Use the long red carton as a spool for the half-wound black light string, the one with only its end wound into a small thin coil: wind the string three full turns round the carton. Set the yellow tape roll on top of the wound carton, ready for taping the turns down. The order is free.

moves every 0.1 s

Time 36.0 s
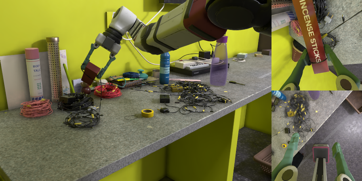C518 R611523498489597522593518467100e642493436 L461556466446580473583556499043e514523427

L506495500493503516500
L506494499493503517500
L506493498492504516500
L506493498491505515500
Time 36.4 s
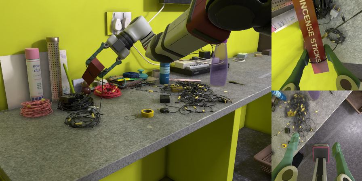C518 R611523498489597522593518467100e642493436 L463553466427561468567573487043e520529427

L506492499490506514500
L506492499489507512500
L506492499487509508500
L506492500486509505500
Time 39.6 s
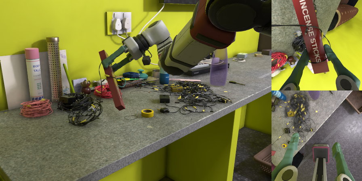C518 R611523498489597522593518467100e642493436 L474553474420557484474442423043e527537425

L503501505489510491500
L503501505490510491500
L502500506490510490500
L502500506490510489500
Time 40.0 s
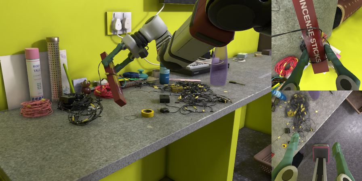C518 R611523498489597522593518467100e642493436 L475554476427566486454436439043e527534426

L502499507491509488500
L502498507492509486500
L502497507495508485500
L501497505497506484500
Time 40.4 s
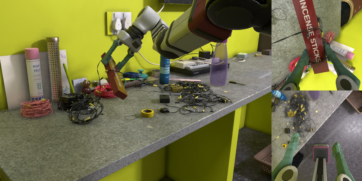C518 R611523499489597522593518467100e642493436 L476554479441580487433443452043e525527430

L500498504499503483500
L499497504502501482500
L499496503505500482500
L500495503505499484500
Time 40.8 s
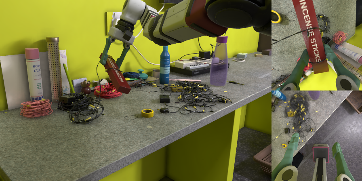C518 R611523499489597522593518467100e642493436 L475553481464593492420465451043e519518431

L500496502503499491500
hold
hold
L501500499502500492500
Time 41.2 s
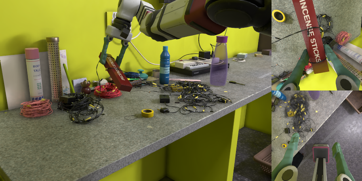C518 R611523499489597522593518467100e642493436 L476552481470595494418471450043e517515431

L501500499505500484500
L500498499506500482500
L501497498506500483500
L503496498506500483500
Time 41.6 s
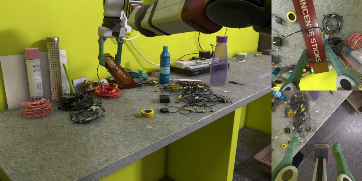C518 R611523498489597522593518467100e642493436 L476551481496600503414498448043e510511428

L504495498506499483500
L504496497506498483500
L503497496506496483500
L503496496505494483500
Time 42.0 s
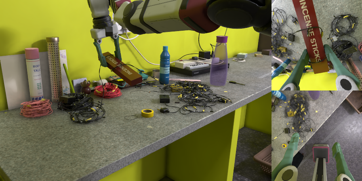C518 R611523498489597522593518467100e642493436 L478550480521597513420524446043e502509424

L503496496504492484500
L503495496502489486500
L503494496500487488500
L503495495499485489500
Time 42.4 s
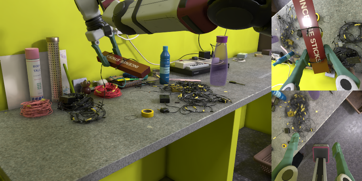C518 R611523499489597522593518467100e642493436 L479548479537591521437541433043e496509419

L502495494498485491500
L501494494497484493500
L500494495496483495500
L500495496495483496500
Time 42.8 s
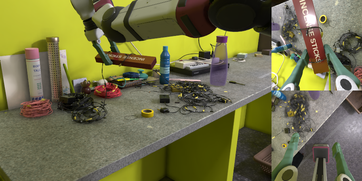C518 R611523498489597522593518467100e642493436 L479546477539588526460542418043e490513411

L500495496495483497500
L500496497495483498500
L499496496495483498500
L499496496495483498500
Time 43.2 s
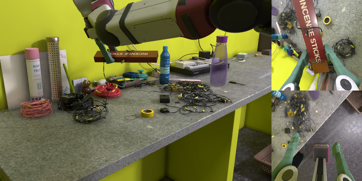C518 R611523498489597522593518467100e642493436 L479544475535589529485536408043e486515406

L499496496495483498500
L500497496494483498500
L501499496493483499500
L501499496494483499500
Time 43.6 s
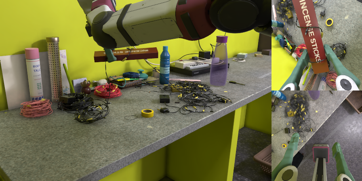C518 R611523498489597522593518467100e642493436 L479543474528591529511527404043e485516404

L501499496494483499500
L501499496494484498500
L501499497494484498500
L501500497494484498500
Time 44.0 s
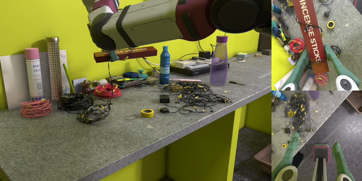C518 R611523498489597522593518467100e642493436 L479543472523593528536518408043e484517403

L502500497494484497500
L502500497494483496500
L503500497494483496500
L504501498494483495500
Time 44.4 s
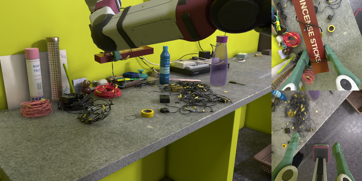C518 R611523498489597522593518467100e642493436 L480544471522594525559507420043e484518403

L504502498494483494500
L503502499495484494500
L503501499495485495500
L504501499495485494500
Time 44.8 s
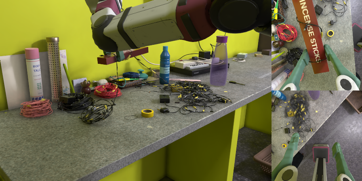C518 R611523498489597522593518467100e642493436 L482545471524594523578495437043e485518403

L505502499495485493500
L505502500496485493500
L504502501496484493500
L504503502496484493500
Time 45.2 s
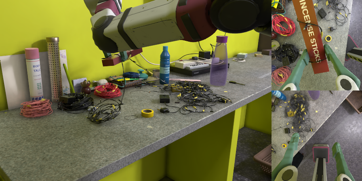C518 R611523498489597522593518467100e642493436 L484546471529593523589483458043e485519403

L505504503497484493500
L505504503498483493500
L504504503498482493500
L503504504498483493500
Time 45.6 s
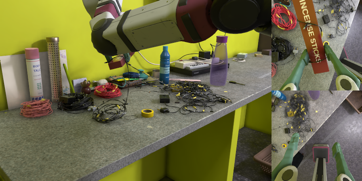C518 R611523498489597522593518467100e642493436 L486548473532591527594471484043e485520402

L503505505499484494500
L503507506499483495500
L502507507499483496500
L502509507499482498500
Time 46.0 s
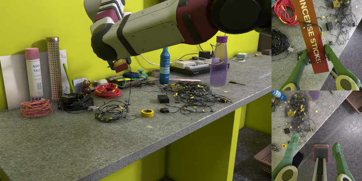C518 R611523498489597522593518467100e642493436 L487551476531589534593465509043e485523400

L502510507500482500500
L501511507500482501500
L501511507499483502500
L501512507498483505500
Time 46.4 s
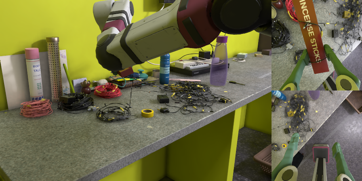C518 R611523498489597522593518467100e642493436 L487557479518590539588467535043e487529400

L501513506497483507500
L500513506496484508500
L500513505495485509500
L499513504494486510500
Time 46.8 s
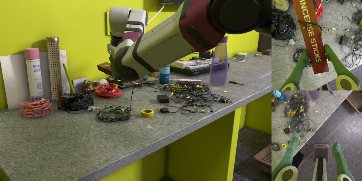C518 R611523498489597522593518467100e642493436 L487563481498594534580481557043e496536406

L499512504493487510500
L500510503492488511500
L501509501492490511500
L502505500494494507500
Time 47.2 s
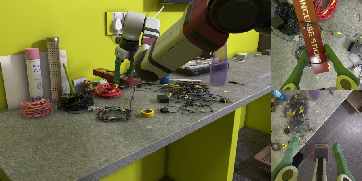C518 R611523499489597522593518467100e642493436 L487567482480596522570499571043e509539415

hold
hold
hold
hold
